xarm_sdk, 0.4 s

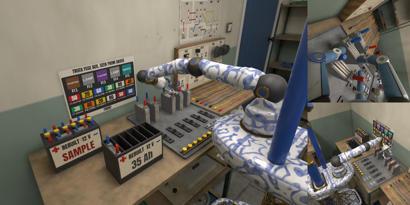R 688 -77 180, 1 -86 -51, -86 -27 43, 52, tips 0 -44 145, 3 2 134, -45 33 146. Base. Camera -193 747 666, 71 -55 -45, -63 -78 -4
arm.set_servo_cartesian([688.4, -77.0, 179.8, 139.5, -48.2, -40.3])
arm.set_gripper_position(312)
arm.move_thumb(0.0, -43.8, 145.3)
arm.move_index(2.6, 1.6, 134.4)
arm.move_middle(-44.7, 32.6, 146.0)
base.move(0.0, 0.0, 0.0)

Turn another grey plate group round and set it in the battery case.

arm.set_servo_cartesian([687.2, -76.6, 183.3, 139.4, -48.0, -40.2])
arm.set_gripper_position(201)
arm.move_thumb(0.0, -19.0, 139.2)
arm.move_index(0.0, -0.4, 135.3)
arm.move_middle(-20.7, 4.6, 140.4)
base.move(0.1, 0.0, 0.0)
